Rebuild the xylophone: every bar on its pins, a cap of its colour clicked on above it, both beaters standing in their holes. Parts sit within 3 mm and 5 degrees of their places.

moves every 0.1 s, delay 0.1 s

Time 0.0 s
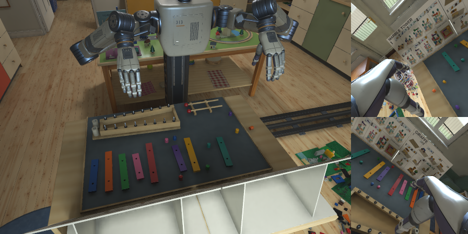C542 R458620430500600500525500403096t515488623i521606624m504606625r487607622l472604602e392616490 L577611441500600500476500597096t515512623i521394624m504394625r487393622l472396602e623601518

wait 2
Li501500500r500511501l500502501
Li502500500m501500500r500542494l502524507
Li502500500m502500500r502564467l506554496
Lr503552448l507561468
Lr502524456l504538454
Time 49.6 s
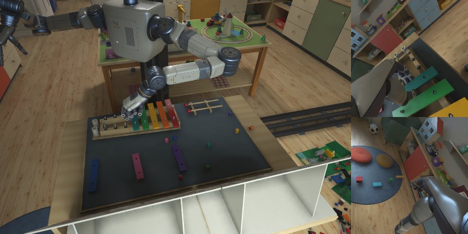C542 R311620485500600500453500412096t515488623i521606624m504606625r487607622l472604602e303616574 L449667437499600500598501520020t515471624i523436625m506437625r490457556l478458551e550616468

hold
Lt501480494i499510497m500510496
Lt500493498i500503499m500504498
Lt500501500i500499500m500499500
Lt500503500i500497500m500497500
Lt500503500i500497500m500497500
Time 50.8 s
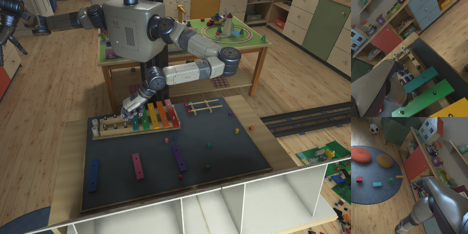C542 R311620485500600500453500412096t515488623i521606624m504606625r487607622l472604602e303616574 L449667437499600500598501520027t515474624i523432625m506432625r490457556l478458551e550617468

L494479486t500504501r500501506l501501505
L489480473t500500501i500499500
L482486460t500498500r500501505l500500503
L479491452l500500502
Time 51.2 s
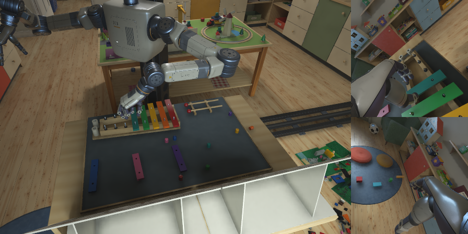C542 R311620485500600500453500412096t515488623i521606624m504606625r487607622l472604602e303616574 L447660432499600500598501521035t515479625i524430625m506429625r490459563l478460557e547618465

L477497448
L477499447499500499500r500500501
L477502447l501500501e457509474
L477504448e457505476
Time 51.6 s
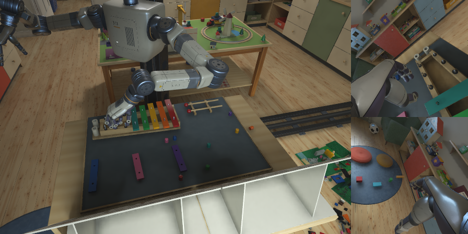C542 R311620485500600500453500412096t515488623i521606624m504606625r487607622l472604602e303616574 L439658413499600501598501520033t515478624i524429625m506429625r490460565l478460558e533624455

L478507448
L478509448499501500500l500501501
L478512448
L478515449
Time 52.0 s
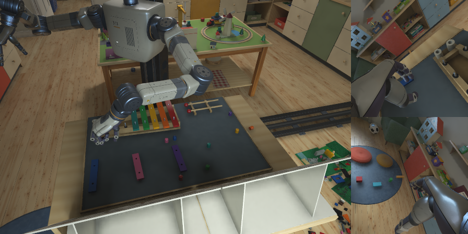C542 R311620485500600500453500412096t515488623i521606624m504606625r487607622l472604602e303616574 L430660394500600501598500520033t515478624i524429625m506429625r490460566l479461559e516626446

L480521453
L482525457
L487526469
L493524482
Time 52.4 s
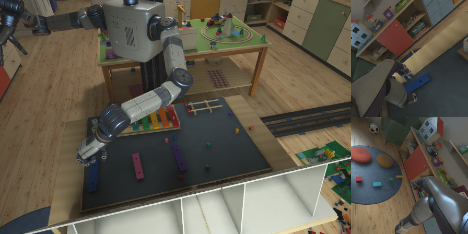C542 R311620485500600500453500412096t515488623i521606624m504606625r487607622l472604602e303616574 L422667375500600501598500519033t515478624i524429625m506429625r490460566l478461560e495626441

L498515492
L500507497
hold
hold
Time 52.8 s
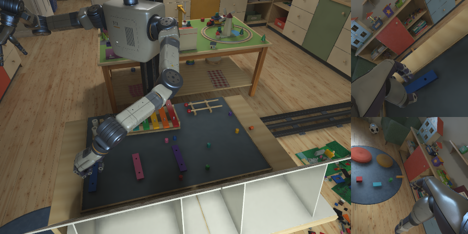C542 R311620485500600500453500412096t515488623i521606624m504606625r487607622l472604602e303616574 L420673371500600500598500519033t515478624i524429625m506429625r490460566l478461560e488627441

L500500500500500499500
hold
hold
L501503500
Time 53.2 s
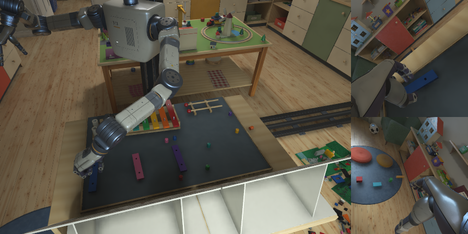C542 R311620485500600500453500412096t515488623i521606624m504606625r487607622l472604602e303616574 L420674371501600500598500519033t515478624i524429625m506429625r490460566l478461560e487627441

L501506499
L501510499
L500511499t500495500i500505500m500505500
L500509500
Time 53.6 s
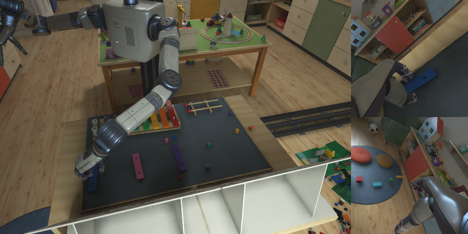C542 R311620485500600500453500412096t515488623i521606624m504606625r487607622l472604602e303616574 L420676370501600500598500519033t515477624i524429625m506429625r490460566l478461560e487628441

L500505500t500495500i500505500
Lt500495500i500505500m500505500
Lt500495500i500504500
Lt500494498i500503499m500502499
